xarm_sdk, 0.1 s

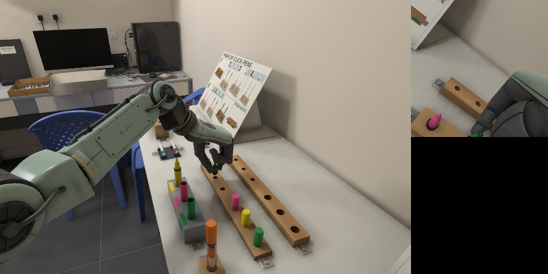R 412 570 58, 7 3 -100, 92 39 8, 0, tips 20 43 148, 22 69 150, 8 52 85, -13 49 75. Camera 435 -18 450, -7 89 -45, 100 7 -2
arm.set_servo_cartesian([412.0, 570.4, 57.6, 175.4, 0.0, 112.9])
arm.set_gripper_position(0)
arm.move_thumb(19.7, 43.2, 148.5)
arm.move_index(22.2, 69.0, 150.2)
arm.move_middle(8.2, 52.4, 85.3)
arm.move_ring(-13.3, 48.8, 75.3)

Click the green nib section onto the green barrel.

arm.set_servo_cartesian([405.1, 542.6, 81.3, 175.5, 0.0, 112.9])
arm.move_thumb(21.4, 61.3, 142.2)
arm.move_index(24.9, 50.1, 143.3)
arm.move_middle(8.2, 52.3, 81.2)
arm.move_ring(-13.3, 48.8, 72.3)
